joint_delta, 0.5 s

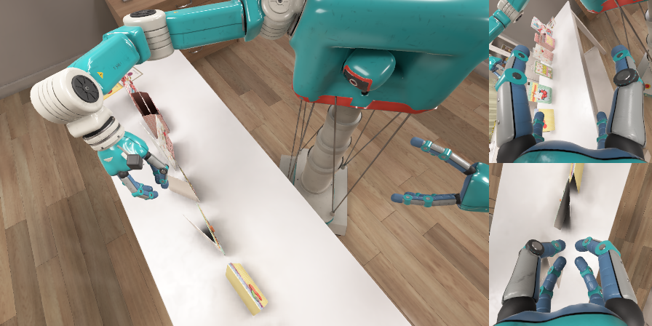R joints 62 79 -40 75 -72 90 -92, 520 -450 237, 22 38 -90, 30 -90 -31, 23, tips 0 -18 123, 18 0 123, 0 18 123, -18 0 123. L joints 54 28 -21 92 -66 92 -145, 405 45 247, -42 -81 -42, -87 49 -7, 126, tips 0 73 123, 73 0 123, 0 -73 123, -73 0 123. Torso joints 496. Camera 678 -204 683, -47 -15 -87, -20 98 -6

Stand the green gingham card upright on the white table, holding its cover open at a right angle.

R557486456484492512505500t500500500i500500500m500500500r500500500 L507501503500504501507500 T494
